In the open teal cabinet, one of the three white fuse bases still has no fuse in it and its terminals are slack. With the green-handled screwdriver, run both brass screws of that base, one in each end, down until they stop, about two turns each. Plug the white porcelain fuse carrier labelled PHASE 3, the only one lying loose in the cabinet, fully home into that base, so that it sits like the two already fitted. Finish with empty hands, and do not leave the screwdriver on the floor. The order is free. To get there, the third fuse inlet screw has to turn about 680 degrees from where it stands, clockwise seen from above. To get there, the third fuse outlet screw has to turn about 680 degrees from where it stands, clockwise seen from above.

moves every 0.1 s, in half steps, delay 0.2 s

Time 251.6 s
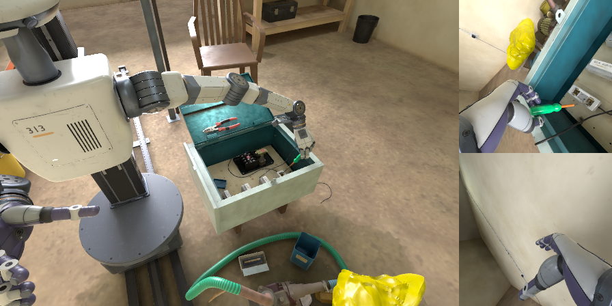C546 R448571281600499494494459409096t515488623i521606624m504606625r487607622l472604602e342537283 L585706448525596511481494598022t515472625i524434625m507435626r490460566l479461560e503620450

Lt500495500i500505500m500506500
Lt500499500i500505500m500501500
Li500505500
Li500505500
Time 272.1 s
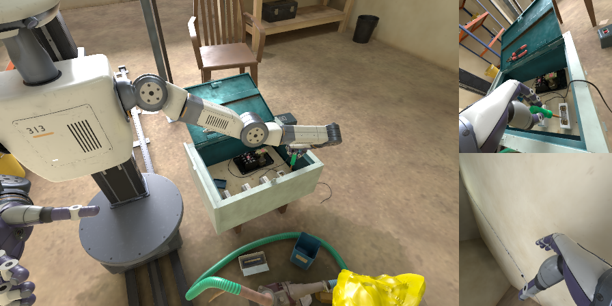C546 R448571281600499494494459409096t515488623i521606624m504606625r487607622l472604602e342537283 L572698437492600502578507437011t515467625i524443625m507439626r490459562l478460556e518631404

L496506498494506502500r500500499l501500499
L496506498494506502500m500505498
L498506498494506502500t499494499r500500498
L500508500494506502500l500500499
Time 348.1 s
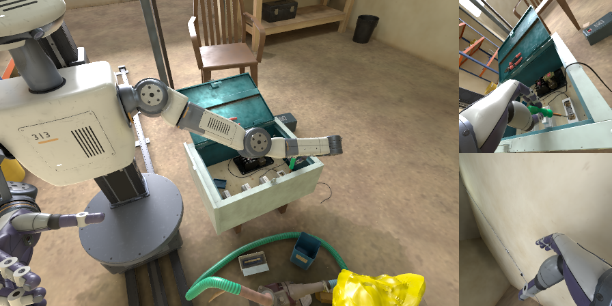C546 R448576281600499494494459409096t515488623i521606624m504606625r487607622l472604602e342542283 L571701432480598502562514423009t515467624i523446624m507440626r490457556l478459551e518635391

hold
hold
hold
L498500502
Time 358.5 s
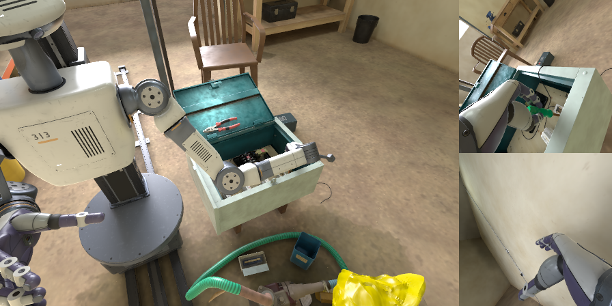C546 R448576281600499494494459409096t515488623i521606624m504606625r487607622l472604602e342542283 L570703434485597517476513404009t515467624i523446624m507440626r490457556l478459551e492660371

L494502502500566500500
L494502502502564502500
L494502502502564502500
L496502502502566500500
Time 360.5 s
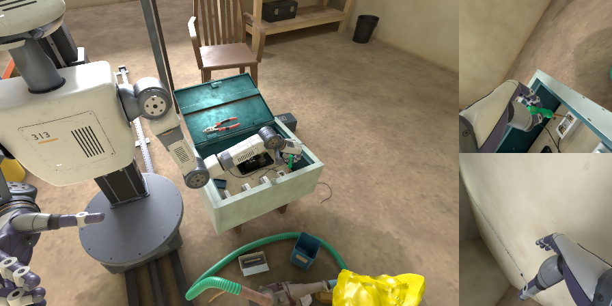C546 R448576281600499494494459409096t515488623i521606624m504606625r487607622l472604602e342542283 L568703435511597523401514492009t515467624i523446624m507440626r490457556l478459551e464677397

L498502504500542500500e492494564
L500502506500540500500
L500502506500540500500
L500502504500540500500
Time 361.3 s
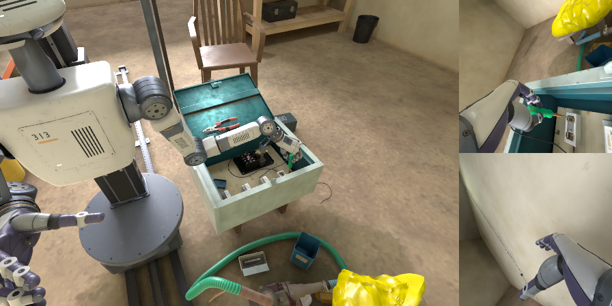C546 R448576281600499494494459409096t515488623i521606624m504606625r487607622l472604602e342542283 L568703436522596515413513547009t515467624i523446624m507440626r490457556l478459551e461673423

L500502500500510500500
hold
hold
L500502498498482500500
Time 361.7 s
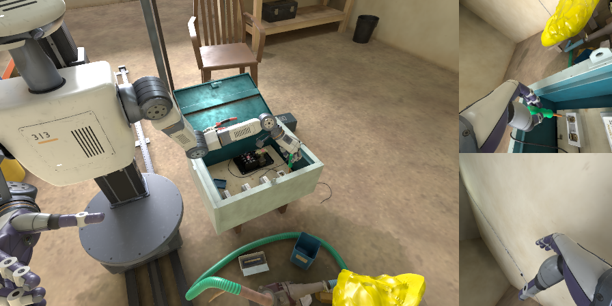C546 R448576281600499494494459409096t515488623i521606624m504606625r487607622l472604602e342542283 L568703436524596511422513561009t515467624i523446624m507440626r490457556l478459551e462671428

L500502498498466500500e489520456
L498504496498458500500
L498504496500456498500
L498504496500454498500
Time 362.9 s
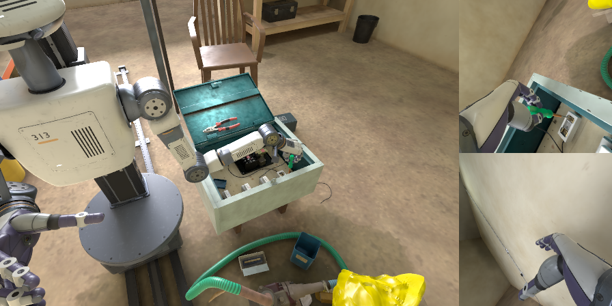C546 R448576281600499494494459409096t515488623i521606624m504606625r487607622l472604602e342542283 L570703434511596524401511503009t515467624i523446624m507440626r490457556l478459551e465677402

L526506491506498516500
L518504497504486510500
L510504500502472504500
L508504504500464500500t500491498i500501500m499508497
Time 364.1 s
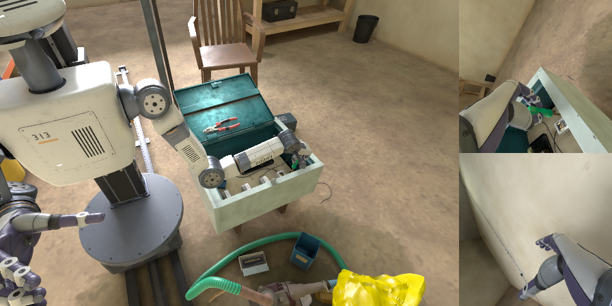C546 R448576281600499494494459409096t515488623i521606624m504606625r487607622l472604602e342542283 L574704434494596526407504464009t515467625i524445624m506440626r490457556l478459551e475673390

L468502499503500482500
L480502501502500488500
hold
L500500500
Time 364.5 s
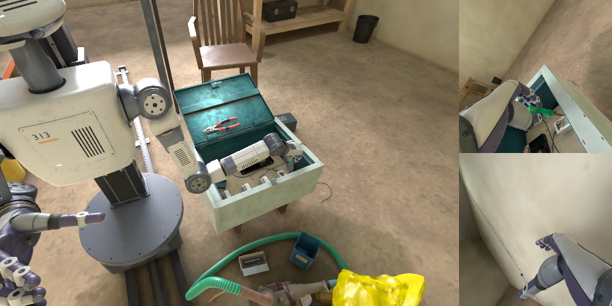C546 R448576281600499494494459409096t515488623i521606624m504606625r487607622l472604602e342542283 L568704433506596527408515464009t515467625i524445624m506440626r490457556l478459551e465676389

hold
hold
L506498500498496504500
L512498500498492508500
L516500498500488508500
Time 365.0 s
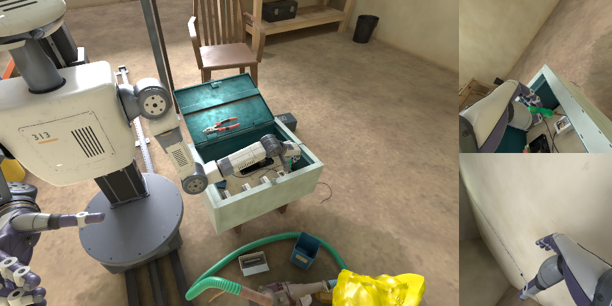C546 R448576281600499494494459409096t515488623i521606624m504606625r487607622l472604602e342542283 L567704433508596527408517464009t515467625i524445624m506440626r490457556l478459551e465676388

L516500500500488508500
L514498500498488508500
L514498502498490508500
L506500500500492506500
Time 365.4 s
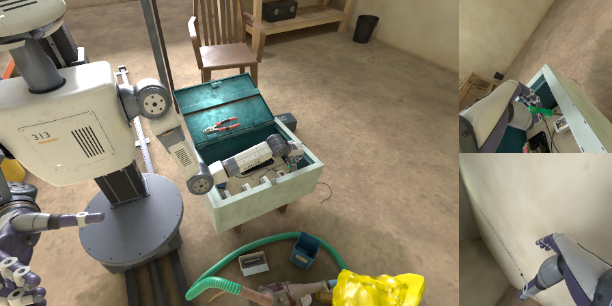C546 R448576281600499494494459409096t515488623i521606624m504606625r487607622l472604602e342542283 L570704434500597526411512457009t515467625i524445624m506440626r490457556l478459551e472674386

Li499502499
L498500498500496500500
L498498498
L496500498500496500500
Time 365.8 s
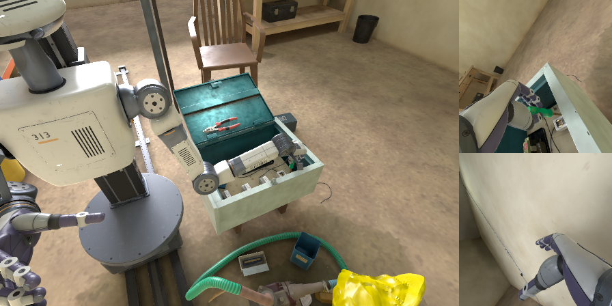C546 R448576281600499494494459409096t515488623i521606624m504606625r487607622l472604602e342542283 L571704434496597525413508452009t515467625i523445624m506440626r490457556l478459551e475673385

hold
hold
hold
hold
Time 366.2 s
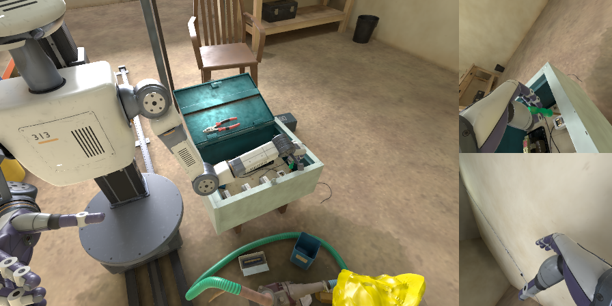C546 R448576281600499494494459409096t515488623i521606624m504606625r487607622l472604602e342542283 L570704433495597525414509450009t515467625i523445624m506440626r490457556l478459551e474673384

L498498510494500500500t499490497
L495498518490500498500
L493498522488500496500
L493500520488500496500
L493500522488500498500
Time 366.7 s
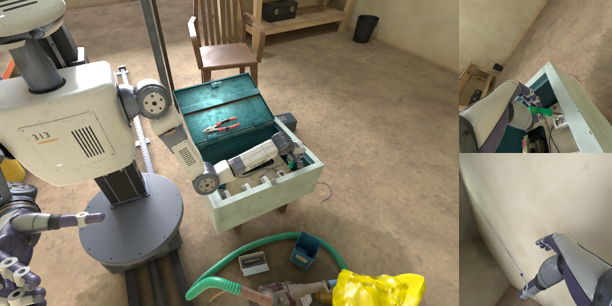C546 R448576281600499494494459409096t515488623i521606624m504606625r487607622l472604602e342542283 L570703435496598521414507450009t515467625i523446624m506440626r490457556l478459551e475673386

L495502522488500498500
L495502522488500498500
L495502520488500496500
L496500514492500498500
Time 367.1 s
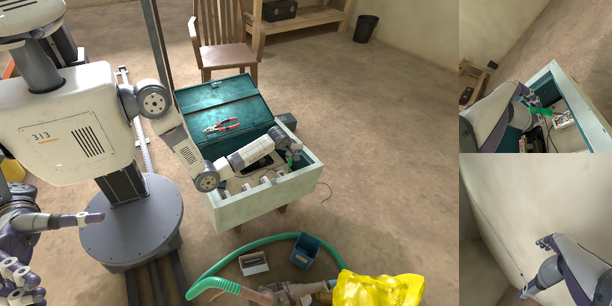C546 R448576281600499494494459409096t515488623i521606624m504606625r487607622l472604602e342542283 L569704439499599512414505449009t514467625i523446624m506440626r490457556l478459551e475673389

L498500506
hold
hold
L502500494504510500500
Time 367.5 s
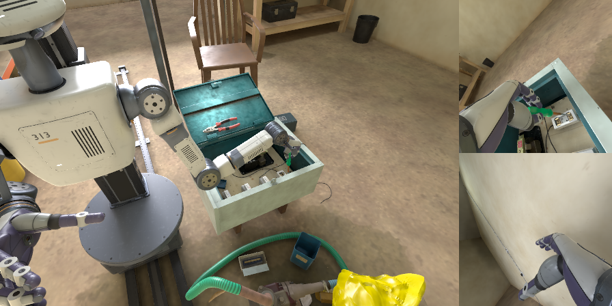C546 R448576281600499494494459409096t515488623i521606624m504606625r487607622l472604602e342542283 L568704442500600508414504449009t514467625i523446624m506440626r490457556l478459551e475673391

L502498490506522498500
L502498490508528498500
L502498490508530500500
L504500490508528500500
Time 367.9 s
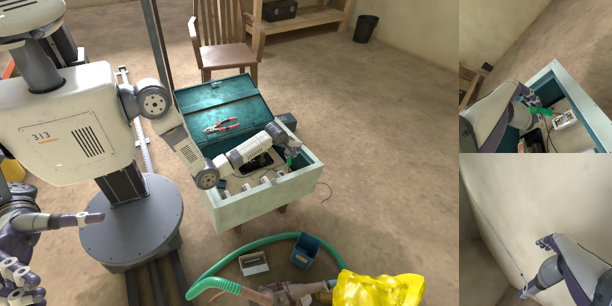C546 R448576281600499494494459409096t515488623i521606624m504606625r487607622l472604602e342542283 L569704440501599511409506458009t514467625i523446624m506440626r490457556l478459551e472674393

L502500490506526500500
L500500494504518500500
hold
hold
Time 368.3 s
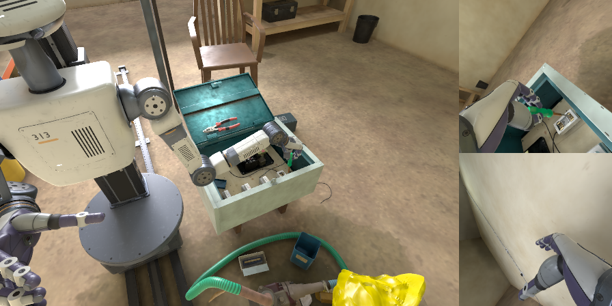C546 R448576281600499494494459409096t515488623i521606624m504606625r487607622l472604602e342542283 L569704439503599515403507475009t514467625i523446624m506440626r490457556l478459551e470675397

L498500502
hold
hold
L498498500
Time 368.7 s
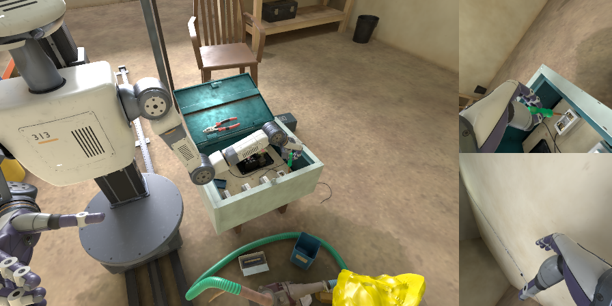C546 R448576281600499494494459409096t515488623i521606624m504606625r487607622l472604602e342542283 L569704439504599516403507478009t514467625i523446624m506440626r490457556l478459551e469675398

hold
hold
L500500500
hold
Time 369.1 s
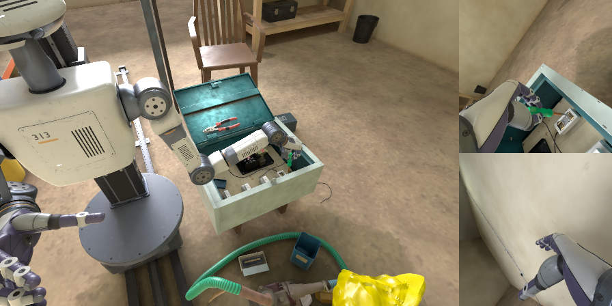C546 R448576281600499494494459409096t515488623i521606624m504606625r487607622l472604602e342542283 L569703439504599516403507478009t514467625i523446624m506440626r490457556l478459551e469676398

hold
L500500496502490502500
L502500492504480502500
L502500488504474502500
L502500488506474502500
L502500488506474500500e515490452
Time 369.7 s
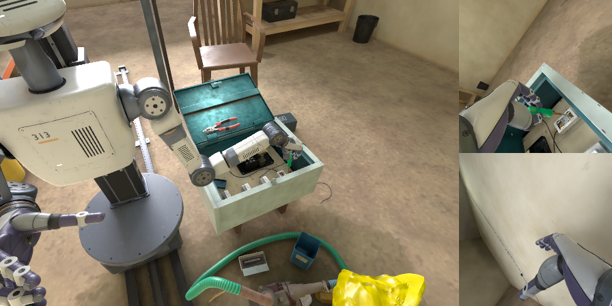C546 R448576281600499494494459409096t515488623i521606624m504606625r487607622l472604602e342542283 L569704438501598518405507470009t514467625i523446624m506440626r490457556l478459551e471675393

L502500490504476500500
L500500494502484500500
hold
hold
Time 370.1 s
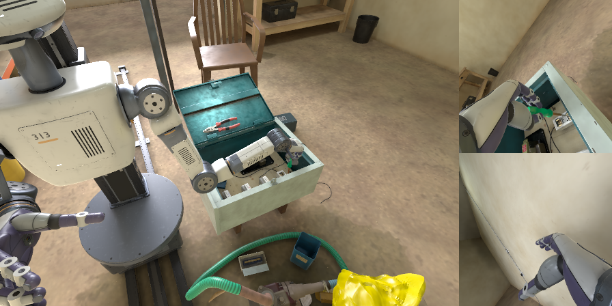C546 R448576281600499494494459409096t515488623i521606624m504606625r487607622l472604602e342542283 L569704436497598520412507453009t514467625i523446624m506440626r490457556l478459551e474673386

hold
L502500500500512502500
L502500502500522502500
L504500504500528502500
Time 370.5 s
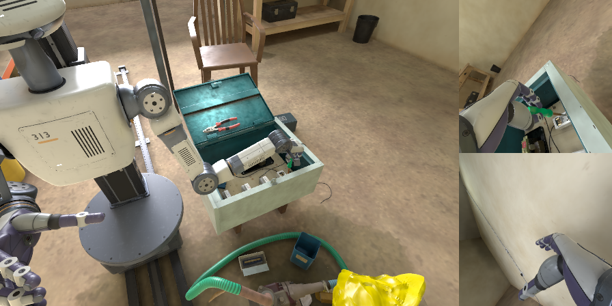C546 R448576281600499494494459409096t515488623i521606624m504606625r487607622l472604602e342542283 L569704436497598521412507453009t514467625i523446624m506440626r490457556l478459551e473673386

L504500504500528502500
L504500502498522502500
L502500502498514500500
L502500502
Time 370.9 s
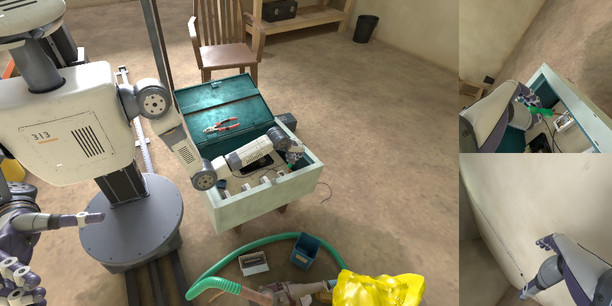C546 R448576281600499494494459409096t515488623i521606624m504606625r487607622l472604602e342542283 L570704436499598521405506471009t514467625i523446624m506440626r490457556l478459551e472674393

L502500502500502500500
hold
hold
hold
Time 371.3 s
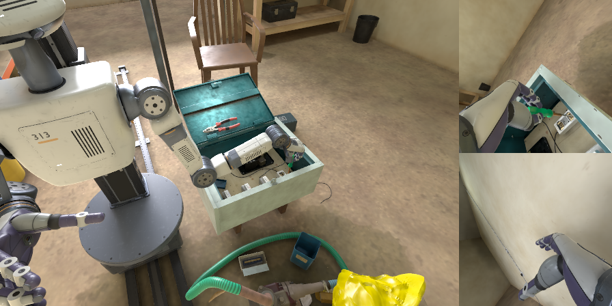C546 R448576281600499494494459409096t515488623i521606624m504606625r487607622l472604602e342542283 L570704437500598520403505475009t514467625i523446624m506440626r490457556l478459551e472674394

L500500496502514500500
L500500494504528498500
L498500496504534498500
L496502496502534500500
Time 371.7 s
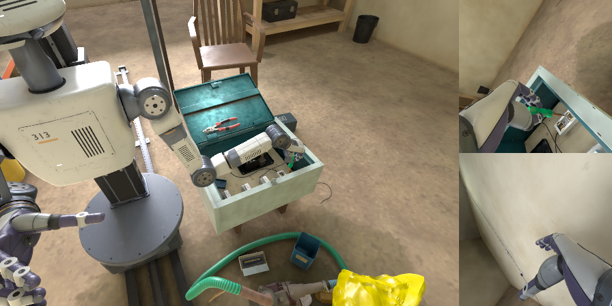C546 R448576281600499494494459409096t515488623i521606624m504606625r487607622l472604602e342542283 L571704436502598522401506484009t514467625i523446624m506440626r490457556l478459551e470675397

L498502496502534500500
L498500496504534500500
L498500496504534500500
L498500498502534500500
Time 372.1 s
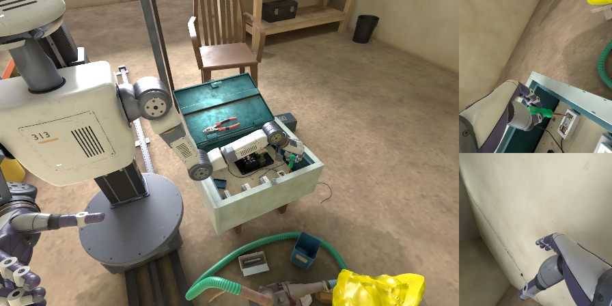C546 R448576281600499494494459409096t515488623i521606624m504606625r487607622l472604602e342542283 L570704435508597523401506509009t514467624i523446624m506440626r490457556l478459551e467676406

L498502498502532500500
L498502498502534500500
L498502496502534500500
L500502498502532500500
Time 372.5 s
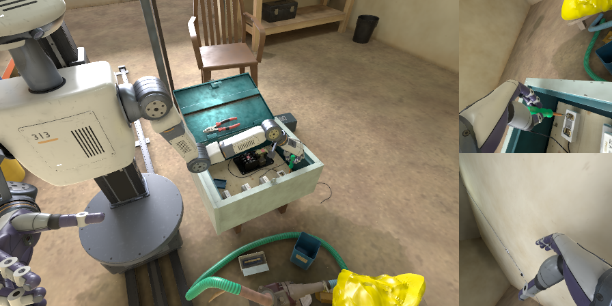C546 R448576281600499494494459409096t515488623i521606624m504606625r487607622l472604602e342542283 L570704434513596523406505533009t514467624i523446624m506440626r490457556l478459551e465674415

L500500498500520500500
hold
hold
hold
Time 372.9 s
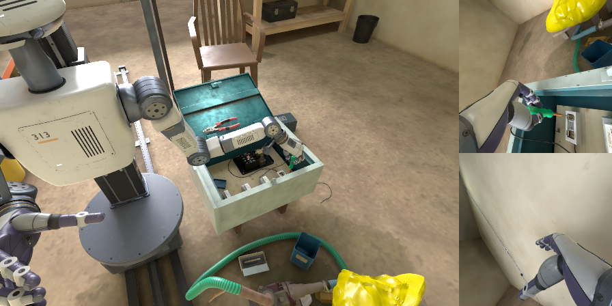C546 R448576281600499494494459409096t515488623i521606624m504606625r487607622l472604602e342542283 L570704434517596521412505547009t514467624i523446624m506440626r490457556l478459551e464673420

L500502500506500498500t499492498i500501500m500506497
L498504498512500494500t499494498i500499500m501505498r500500501l501500501
L498504498516500492500t500495499m501504498r500500502l501500502e483510481
L498504498516500490500t500496499i500498500m500504498r500501503l501501503
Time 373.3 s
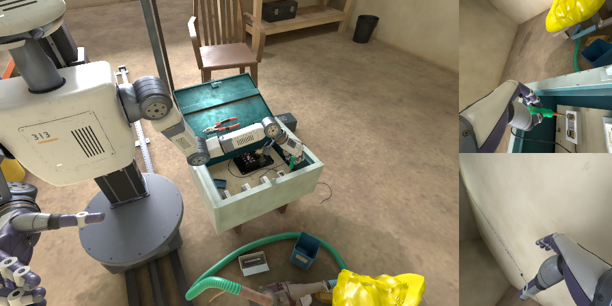C546 R448576281600499494494459409096t515488623i521606624m504606625r487607622l472604602e342542283 L570704434518595525412504547009t514467624i523445624m506440626r490457556l478459551e463674420

L500506496516500490500r500501503
L498506496514500492500t500497500i500499501m499503499r500501503l500501503
L500504498510500496500r500501503
L500502500504500498500l500501502
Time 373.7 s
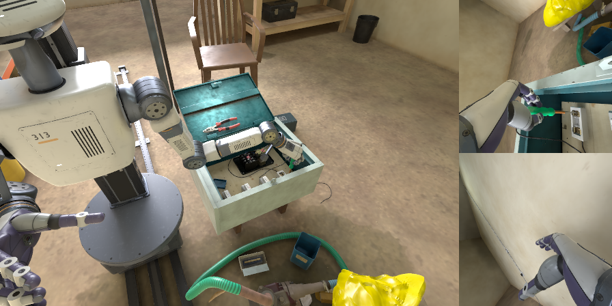C546 R448576281600499494494459409096t515488623i521606624m504606625r487607622l472604602e342542283 L570704434524590536412505547011t514467625i523443625m506439626r490458560l479460554e460675417

Lr500501502
Li500499500l501500502
L500502500r500500502
L500504498508500496500t501497499
L498504498516500490500
